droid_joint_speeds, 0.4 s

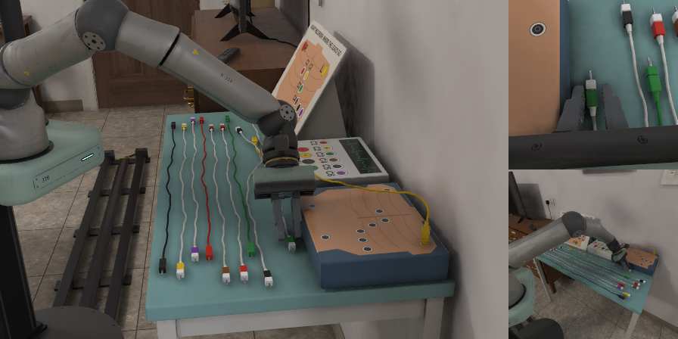R joints 12 62 35 77 -87 64 -63, 735 -27 24, 35 -56 -75, -84 -54 0, 19. Torso joints 441. Base. Camera 1130 -918 567, -42 82 -39, 89 45 -3

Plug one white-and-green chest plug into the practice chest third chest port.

[0.00, 0.02, -0.01, -0.01, -0.01, -0.01, 0.01, 0.83, 0.000, 0.000, 0.000, 0.000]
